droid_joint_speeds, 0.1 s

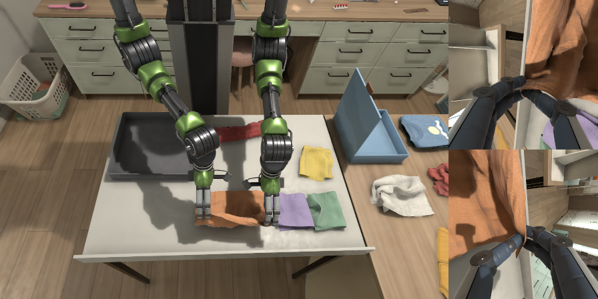R joints -33 6 79 -7 -75 35, 561 8 113, 79 0 -62, 62 0 79, 0, tips 0 -6 146, 12 4 147, -12 5 148. L joints -2 -2 85 0 -69 1, 583 209 101, 81 -1 -59, -59 0 -81, 0, tips 0 5 145, 12 -5 147, -12 -4 147. Torso joints 801. Base. Camera 828 35 868, -55 5 -83, 4 100 3

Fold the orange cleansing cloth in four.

[0.07, 0.16, -0.27, 0.09, 0.04, -0.07, 1.00, 0.000, 0.000, 0.000, 0.000, 0.000, 0.000, 0.000, 0.000, 0.000, -0.02, 0.23, -0.43, -0.01, 0.20, 0.02, 1.00, 0.000, 0.000, 0.000, 0.000, 0.000, 0.000, 0.000, 0.000, 0.000, 0.000, 0.000, 0.000, 0.00]
